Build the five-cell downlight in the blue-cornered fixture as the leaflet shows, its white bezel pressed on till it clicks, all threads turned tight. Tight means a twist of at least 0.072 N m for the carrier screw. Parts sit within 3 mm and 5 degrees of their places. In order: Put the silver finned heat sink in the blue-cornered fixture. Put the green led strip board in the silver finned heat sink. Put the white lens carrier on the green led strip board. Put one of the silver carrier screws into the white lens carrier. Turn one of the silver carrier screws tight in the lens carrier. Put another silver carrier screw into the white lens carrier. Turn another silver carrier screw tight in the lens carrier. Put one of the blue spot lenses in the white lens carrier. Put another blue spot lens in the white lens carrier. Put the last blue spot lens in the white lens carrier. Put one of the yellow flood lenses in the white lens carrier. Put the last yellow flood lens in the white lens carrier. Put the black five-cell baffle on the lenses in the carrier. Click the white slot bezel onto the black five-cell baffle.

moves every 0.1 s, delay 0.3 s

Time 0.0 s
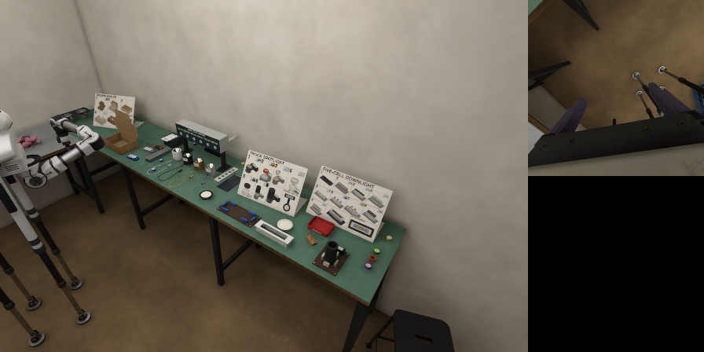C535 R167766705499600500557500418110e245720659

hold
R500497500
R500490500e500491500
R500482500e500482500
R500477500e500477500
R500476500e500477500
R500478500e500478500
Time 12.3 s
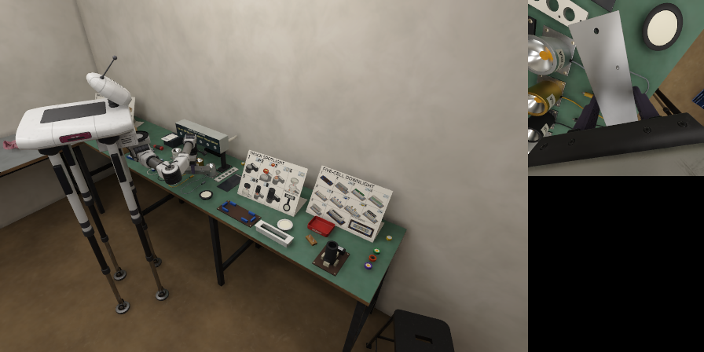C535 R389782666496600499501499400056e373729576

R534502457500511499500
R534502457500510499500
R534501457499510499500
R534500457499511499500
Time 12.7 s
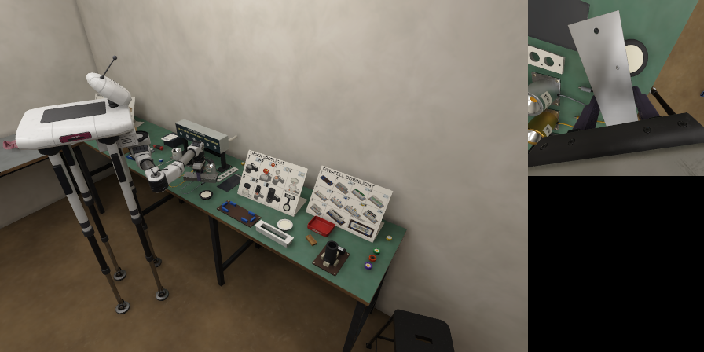C535 R403784647497600500484500401056e360732567

R535499457500511499500
R535499457500511500500
R534499457500511500500e500501500
R534500458499511499500e504502502
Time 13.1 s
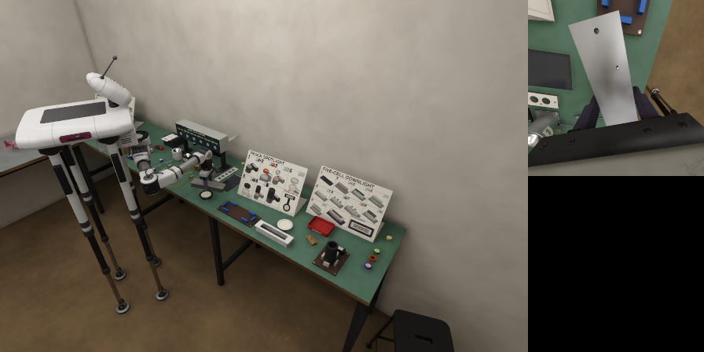C535 R418785628498600500469500405056e354732564

R534503458499510499500
R534508459499510499500
R531514461500510499500
R528518466500509499500
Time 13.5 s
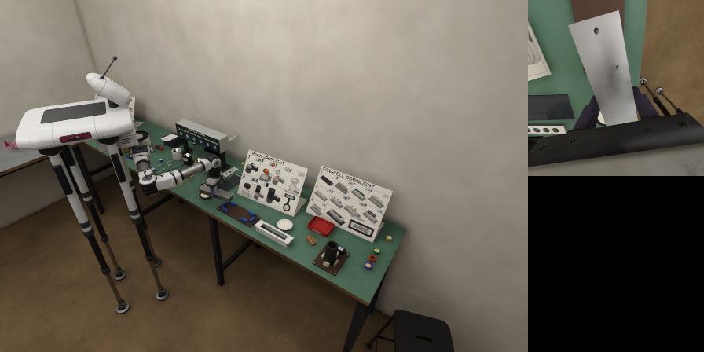C535 R432786609498600501454500411056e355733565

R520516475499506499500
R513512485499504499500
R509508491
R506505494500502500500
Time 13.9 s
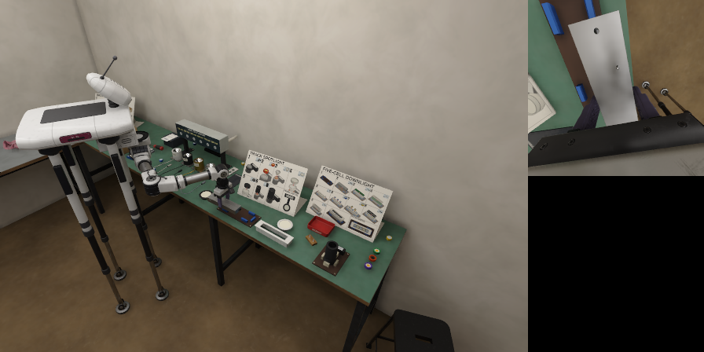C535 R445793593498600501442500418056e359736567

R503502498500501500500
hold
hold
hold
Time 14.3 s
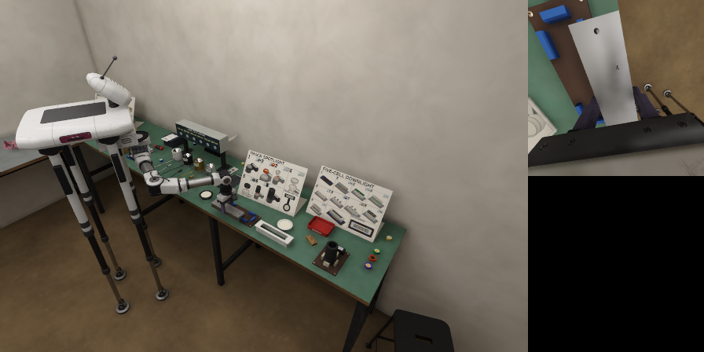C535 R448797589499600501439500421056e361737568

R500498500
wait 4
R510500506
R520502513500500499500
R524504516
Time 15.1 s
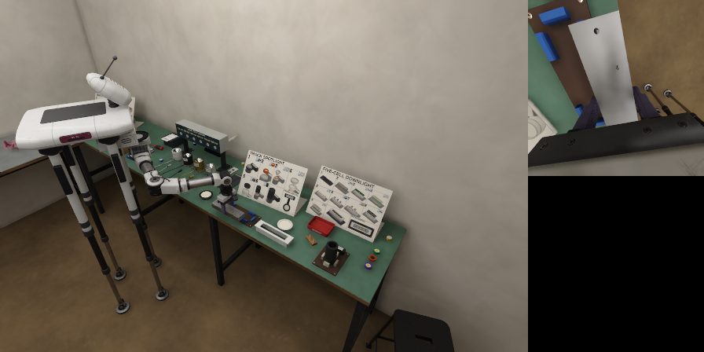C535 R448797589499600500439500420056e361737568

R523504515
R521504514
R518505512
R511505506
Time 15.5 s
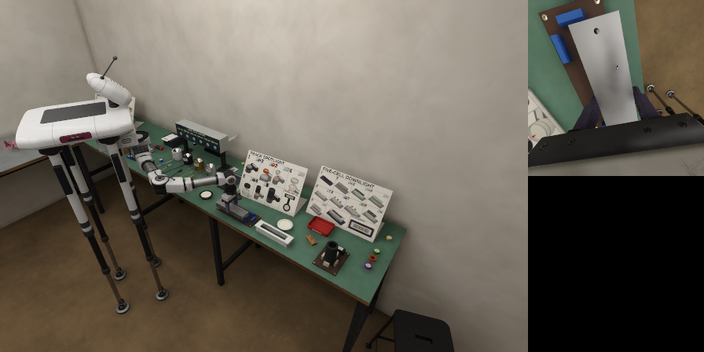C535 R456799594499600501439500420056e370738574

R504504502500500499500
R500503500
R499504500
R500505500
